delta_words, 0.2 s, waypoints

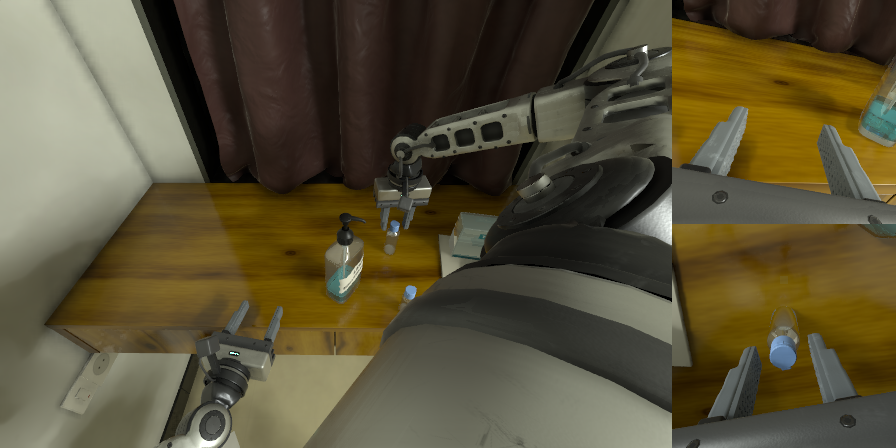R 140 477 477, 0 100 0, -100 0 -8, 42. L -151 528 279, 18 18 97, 98 0 -18, 62. Base. Head -48 45. Camera 1337, 0 71 71, 100 0 0

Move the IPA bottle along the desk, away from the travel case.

R down 5 tipaway 0 close 28 L left 1 up 1 near 1 tipaway 0 B501500500
